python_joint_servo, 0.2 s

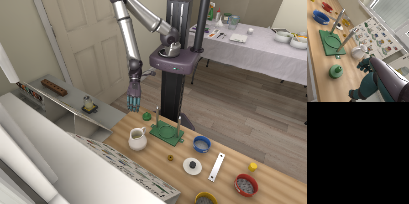R joints 60 51 33 135 -34 -27 -38, 408 -55 85, 16 -2 -99, 88 46 14, 70, tips 15 4 124, 21 89 125, 4 89 125, -13 89 122, -28 91 108. Torso joints 719. Base. Camera 1053 343 771, -69 -31 -66, -41 91 0
arm.servo_j([1.049, 0.895, 0.571, 2.357, -0.593, -0.477, -0.665])
arm.gripper.move(0.070)
arm.move_thumb(0.015, 0.004, 0.124)
arm.move_index(0.021, 0.089, 0.125)
arm.move_middle(0.004, 0.089, 0.125)
arm.move_ring(-0.013, 0.089, 0.122)
arm.move_little(-0.028, 0.091, 0.108)
torso.move(0.719)
base.move(0.000, 0.000, 0.000)

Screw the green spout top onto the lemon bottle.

arm.servo_j([0.999, 0.913, 0.627, 2.315, -0.672, -0.288, -0.650])
arm.move_ring(-0.013, 0.090, 0.122)
arm.move_little(-0.029, 0.091, 0.109)
